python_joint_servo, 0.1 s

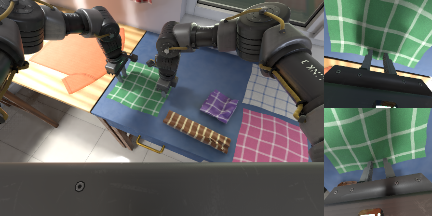R joints 83 0 -110 74 -67 -2 98, 528 -17 794, 2 3 -100, 92 -38 0, 30. L joints 88 13 -122 64 -58 13 34, 614 192 793, -1 -3 -100, -93 37 0, 30. Torso joints 733. Base. Head 0 62. Camera 113 0 1410, 47 0 -88, 0 -100 0
right.servo_j([1.449, -0.002, -1.915, 1.299, -1.171, -0.036, 1.706])
right.gripper.move(0.030)
left.servo_j([1.533, 0.230, -2.136, 1.119, -1.012, 0.232, 0.585])
left.gripper.move(0.030)
torso.move(0.733)
base.move(0.000, 0.000, 0.000)
head.move(-0.001, 1.081)

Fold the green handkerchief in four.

right.servo_j([1.447, -0.011, -1.920, 1.287, -1.175, -0.035, 1.705])
right.gripper.move(0.026)
left.servo_j([1.529, 0.229, -2.137, 1.114, -1.009, 0.232, 0.583])
left.gripper.move(0.026)
head.move(-0.004, 1.082)
